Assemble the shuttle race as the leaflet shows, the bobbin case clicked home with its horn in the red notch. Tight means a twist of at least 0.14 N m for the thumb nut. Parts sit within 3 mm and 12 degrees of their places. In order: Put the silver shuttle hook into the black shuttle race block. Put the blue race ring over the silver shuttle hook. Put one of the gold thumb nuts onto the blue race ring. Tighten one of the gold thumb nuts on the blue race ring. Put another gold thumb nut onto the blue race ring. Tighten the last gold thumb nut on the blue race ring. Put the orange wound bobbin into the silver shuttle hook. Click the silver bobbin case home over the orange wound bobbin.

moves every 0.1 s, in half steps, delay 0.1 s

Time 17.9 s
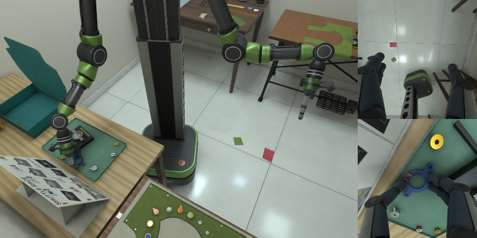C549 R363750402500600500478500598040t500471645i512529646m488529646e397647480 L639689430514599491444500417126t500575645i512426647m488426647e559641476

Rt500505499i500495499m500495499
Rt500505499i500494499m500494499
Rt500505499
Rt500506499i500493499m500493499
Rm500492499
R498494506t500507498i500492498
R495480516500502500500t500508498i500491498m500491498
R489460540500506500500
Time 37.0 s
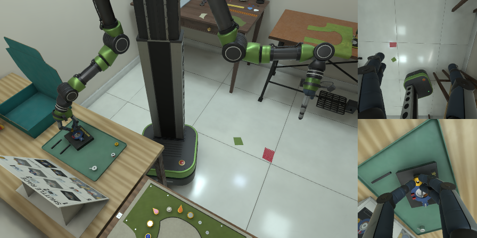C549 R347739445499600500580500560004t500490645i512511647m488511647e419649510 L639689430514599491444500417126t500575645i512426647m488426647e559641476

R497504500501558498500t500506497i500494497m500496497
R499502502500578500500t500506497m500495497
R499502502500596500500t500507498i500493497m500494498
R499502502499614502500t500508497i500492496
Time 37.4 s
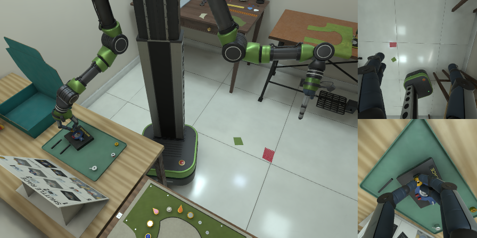C549 R347739445500600500597500525003t500491644i512511647m488511646e416650509 L638689430514599491444500417126t500575645i512426647m488426647e559641476

R497502500500630500500m500493497
R497502500499640502500t500509496i500491496m500492497
R497502500500644500500t500510496i500490496
R497502497500644500500t500511495m500491496
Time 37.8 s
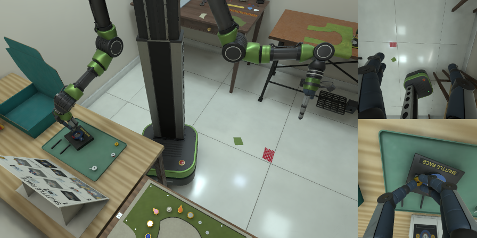C549 R347739445500600499587500451003t500491644i512511647m488511646e409650501 L639689430514599491444500417126t500575645i512426647m488426647e559641476

R497502497501644498500t500512495i500489495m500490496
R497502497500644500500
R497502497500644500500t500513494i500487495m500489496
R495502496500644500500t500514493i500487494m500488495
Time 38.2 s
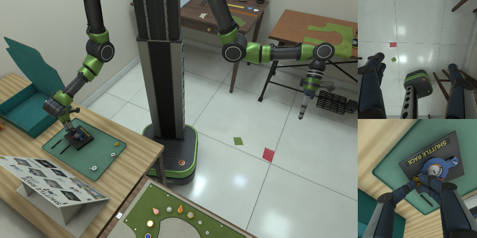C549 R348739445499600500522500402003t500491644i512511647m488511646e401649490 L639689430514599491444500417126t500575645i512426647m488426647e558641476

R495502496501644498500
R494502498498644499500t500516492i500486493m500487494
R494502498498644499500
R494502498498644499500t500518491i500485493m500486494
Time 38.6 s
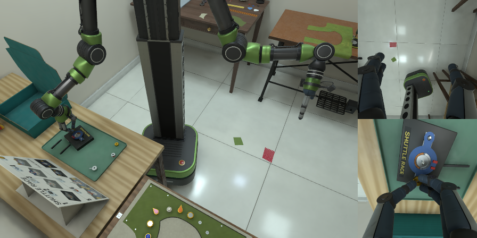C549 R348739445499600500443500418003t500490644i512510647m488511646e393647485 L639689430513599491444500417126t500575645i512426647m488426647e559641476

R494502498498644499500
R494502498497644500500t500519490i500484492m500485493
R496502499499644502500t500520490i500483492
R494502501499644502500t500521489m500484492
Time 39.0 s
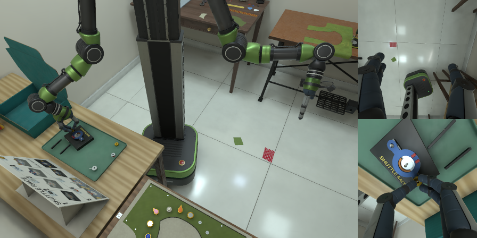C549 R348739445500600501401500487003t500490644i512510647m488511646e393648489 L639689430513599491444500417126t500575645i512426647m488426647e559641476

R494502501499644502500
R494504501497644500500
R494504501499644502500
R494504501499644502500
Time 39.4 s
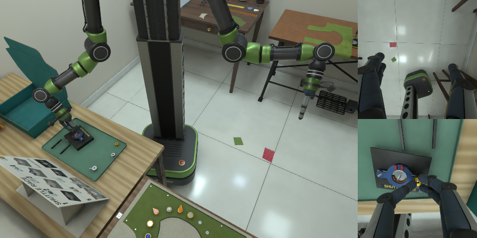C549 R348739445500600501423499564003t500490644i512510647m488511646e401650497 L639689430514599491444500417126t500575645i512426647m488426647e559641476

R494504501499644502500
R494504501497644503500
R496504502497638503500
R496504502500630503500
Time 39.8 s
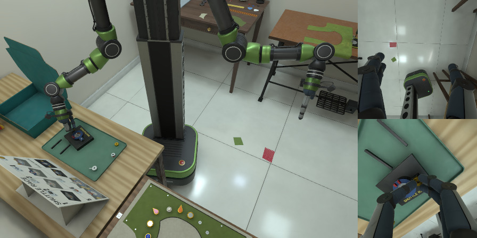C549 R347739445500600501495499600003t500490644i512510647m488511646e414650504 L639689430514599491444500417126t500575645i512426647m488426647e558641476

R496504502499618502500t500520490m500484493
R497504503499606502500t500511494i500490495m500491495
R497504503499590502500t500498500i500501499m500501499
R496504502499560502500t500490501i500508500m500507500
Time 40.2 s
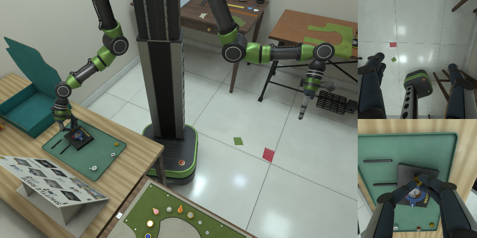C549 R347739445501600501556499583003t500490644i512511647m488511646e419649509 L639689430514599491444500417126t500575645i512426647m488426647e558641476

Rt500489502i500509500m500509501
R497502500t500487503m500508501
Rt500495501i500504500m500504500
Rt500499500i500501500m500501500
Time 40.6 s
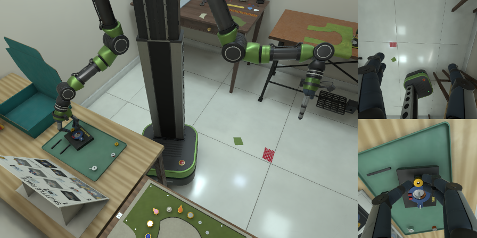C549 R347740445500600500566500575023t500479646i512519647m488519647e419649509 L638689430514599491444500417126t500575645i512426647m488426647e558641476

Rt500502500
hold
R500500503500494500500t500501500
R499500504500470500500
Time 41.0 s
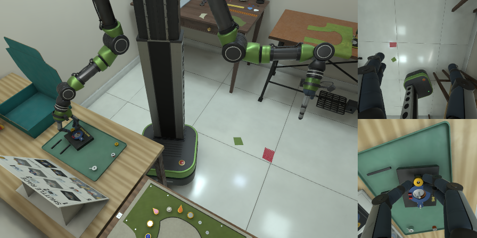C549 R347740445500600500566500575021t500480646i512519647m488519647e419649509 L639689430514599491444500417126t500575645i512426647m488426647e559641476

R499500504500444500500
R496500502500422500500
R497500500500400500500
R497500497498380499500
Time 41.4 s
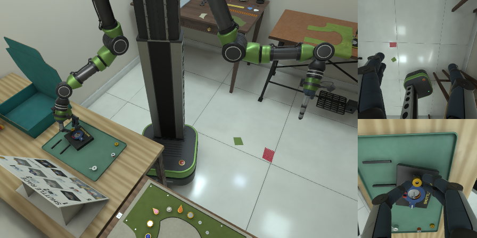C549 R347740446500600501533499594021t500480646i512519647m488519647e418650507 L639689430514599491444500417126t500575645i512426647m488426647e559641476

R497498497498364499500
R496498499498358499500
R496498499498356499500
R496500502498356499500
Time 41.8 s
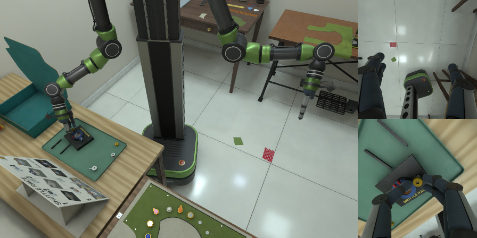C549 R347740445499600501455499589021t500480646i512519647m488519647e408650501 L638689430514599491444500417126t500575645i512426647m488426647e559641476

R499500502500358497500
R499498502501358498500
R499498502501358498500
R497498503501356498500
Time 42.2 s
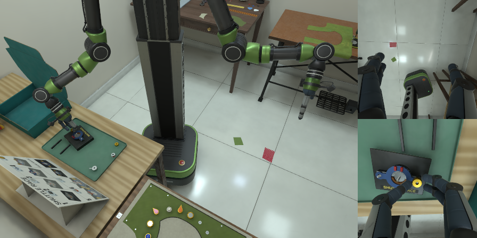C549 R347740445499600500404499527021t500480646i512519647m488519647e397649493 L638689430514599491444500417126t500575645i512426647m488426647e559641476

R497500503501356498500
R499498502501358498500
R500498500503358500500
R500498500503358500500
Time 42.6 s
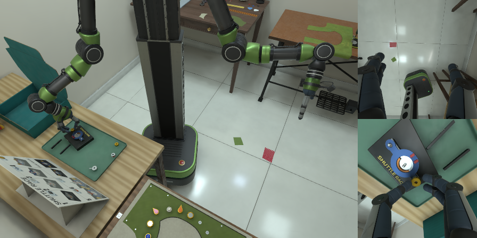C549 R347740445499600499415499447021t500480646i512519647m488519647e392647486 L638689430514599491444500417126t500575645i512426647m488426647e559641476

R502500501501358498500
R500500503501358498500
R500500503500358500500
R500498503500358500500
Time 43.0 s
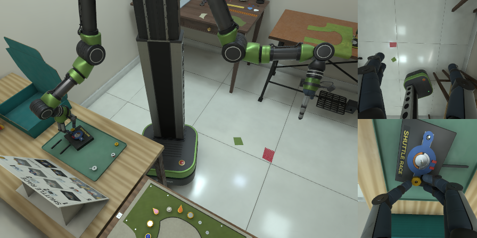C549 R347740445500600500482499402021t500480646i512519647m488519647e396648486 L638689430514599491444500417126t500575645i512426647m488426647e559641476

R500498503502358501500
R500498503502358501500
R499500504502358501500
R499500504500358500500
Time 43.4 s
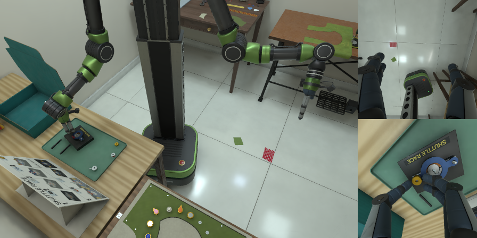C549 R347739445500600500561500421021t500480646i512519647m488519647e405650495 L638689430514599491444500417126t500575645i512426647m488426647e559641476

R499500504500358500500
R499500502500358500500
R499500502500366500500
R499500502497376500500
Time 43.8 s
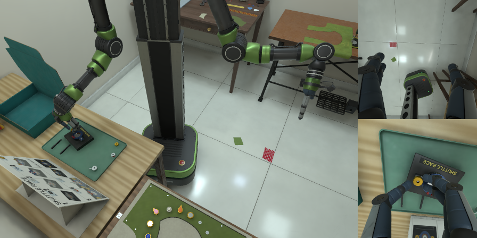C549 R347739445500600501600500491021t500480646i512519647m488519647e413650505 L638689430514599491444500417126t500575645i512426647m488426647e559641476

R500500503497388500500t500505500i500495500m500495500
R499500502497400500500
R496500502497414500500t500505500i500495500m500495500
R494498501499442502500t500501500i500495500m500495500
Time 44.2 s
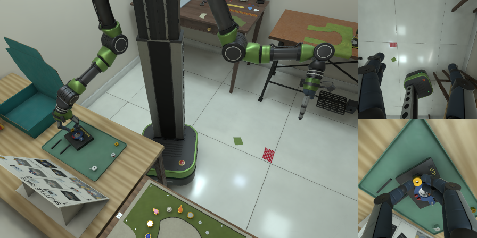C549 R347739445500600501587499549013t500484646i512515647m488515647e418649510 L639689430514599491444500417126t500575645i512426647m488426647e559641476

R495500503499470502500i500495500m500495500
R497500503i500495500m500495500
Rt500499500i500499500m500495500
Rt500504499i500497499m500497499
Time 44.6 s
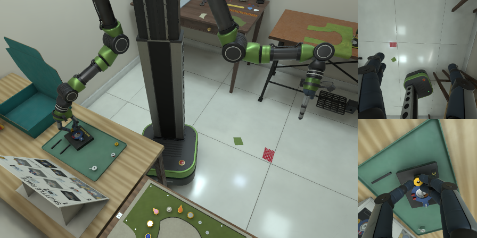C549 R347739445499600500580500560010t500484646i512511647m488511647e419649510 L639689430514599491444500417126t500575645i512426647m488426647e559641476

Rt500511495i500492496m500493496
R497500500500510500500t500519491i500486493m500487493
R497500500500534500500t500521489i500483491m500483491
R497500500500560500500t500517491i500484492m500484492
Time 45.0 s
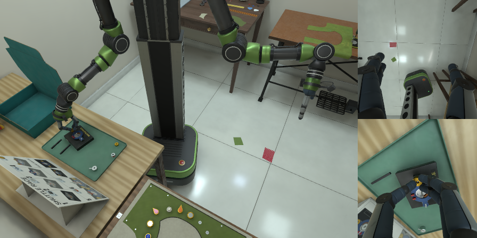C549 R347739445500600500583500556003t500490643i512511646m488510646e418649510 L639689430514599491444500417126t500575645i512426647m488426647e558641476

R497500500500578500500t500514493i500486494m500486494
R497500500500598500500t500515493
R497500500499616502500t500518491i500483492m500483492
R497500500499632502500
